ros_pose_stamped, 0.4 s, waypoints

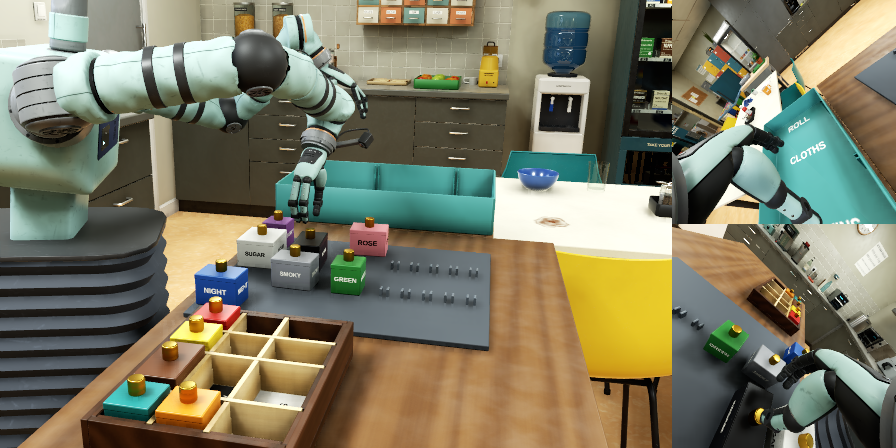R 460 -128 113, 0 -1 -100, -57 -82 1, 37, tips 13 15 105, 19 64 105, 5 64 105. L 565 244 240, 0 0 -100, -100 0 0, 81, tips 13 10 103, 18 -89 104, 3 -90 105. Base. Camera 358 -1286 438, 12 95 -28, 99 -12 1
right_pose: {position: {x: 0.4597, y: -0.1275, z: 0.1126}, orientation: {x: 0.954, y: -0.299, z: 0.000, w: 0.005}}
right_gripper: {position: 0.0371}
right_thumb: {thumb_x: 0.0127, thumb_y: 0.0147, thumb_z: 0.1048}
right_index: {index_x: 0.0195, index_y: 0.0643, index_z: 0.1050}
right_middle: {middle_x: 0.0053, middle_y: 0.0644, middle_z: 0.1054}
left_pose: {position: {x: 0.5652, y: 0.2442, z: 0.2396}, orientation: {x: 0.707, y: -0.707, z: -0.001, w: 0.001}}
left_gripper: {position: 0.0806}
left_thumb: {thumb_x: 0.0128, thumb_y: 0.0103, thumb_z: 0.1033}
left_index: {index_x: 0.0178, index_y: -0.0890, index_z: 0.1043}
left_middle: {middle_x: 0.0035, middle_y: -0.0895, middle_z: 0.1053}
base: {forward: 0.0000, left: 0.0000, turn_left: 0.000}

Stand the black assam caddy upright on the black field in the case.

right_pose: {position: {x: 0.4651, y: -0.1108, z: 0.1066}, orientation: {x: 0.954, y: -0.299, z: 0.002, w: 0.002}}
right_thumb: {thumb_x: 0.0129, thumb_y: 0.0147, thumb_z: 0.1048}
right_index: {index_x: 0.0195, index_y: 0.0644, index_z: 0.1050}
right_middle: {middle_x: 0.0052, middle_y: 0.0651, middle_z: 0.1055}
left_pose: {position: {x: 0.5652, y: 0.2440, z: 0.2398}, orientation: {x: 0.707, y: -0.707, z: -0.002, w: 0.001}}
base: {forward: 0.0001, left: 0.0001, turn_left: 0.000}
